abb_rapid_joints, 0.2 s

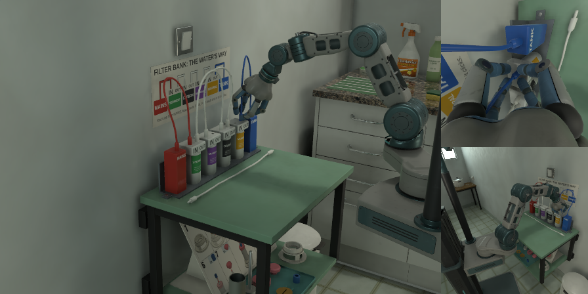R joints 34 -53 24 87 -1 36 -131, 724 95 169, 50 19 -85, -78 53 -34, 25, tips 0 -22 157, 21 0 157, 0 21 156, -21 0 157. Torso joints 526. Camera -654 1367 719, 72 -61 -34, -65 -76 1
MoveAbsJ [33.6,-52.7,24.2,87.3,-0.9,36.4,-130.7], vmax, fine, tool0;
g_MoveTo 24.8;
Set_thumb [0.0,-22.3,156.8];
Set_index [20.6,0.0,156.6];
Set_middle [0.0,21.5,156.5];
Set_ring [-21.3,0.0,156.6];
Set_torso [526.0];

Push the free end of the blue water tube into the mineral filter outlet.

MoveAbsJ [33.6,-52.7,24.3,87.3,-0.9,36.4,-130.7], vmax, fine, tool0;
g_MoveTo 32.0;
Set_thumb [0.0,-25.5,157.4];
Set_index [24.9,0.0,157.5];
Set_middle [0.0,25.4,157.8];
Set_ring [-25.0,0.0,157.6];
